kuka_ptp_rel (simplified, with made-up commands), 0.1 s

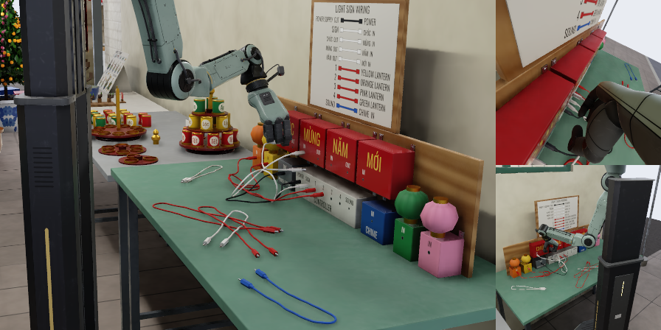R joints -56 11 91 -30 -106 121, 433 325 149, 14 25 -96, 38 -91 -18, 10, tips 22 36 128, 23 77 131, 8 52 90, -13 48 80. Torso joints 834. Base. Camera 313 -1598 546, 1 97 -23, 100 -1 2

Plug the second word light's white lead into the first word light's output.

PTP_REL {A1 -0.43, A2 -0.61, A3 1.41, A4 -0.11, A5 -0.90, A6 -0.04}
GRIP(9.9)
